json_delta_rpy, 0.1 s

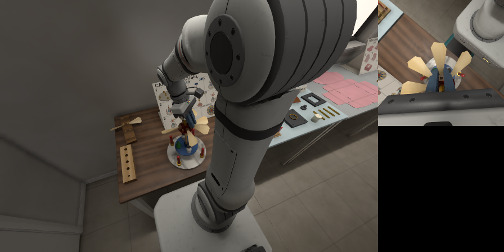R 354 -30 269, -30 -26 -92, -70 71 3, 11. Base. Camera -5 123 728, 59 -22 -78, -36 -93 0

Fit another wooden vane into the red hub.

{"arm": {"position": {"x": -0.1, "y": 0.1, "z": -3.0}, "grip": 0.06}}
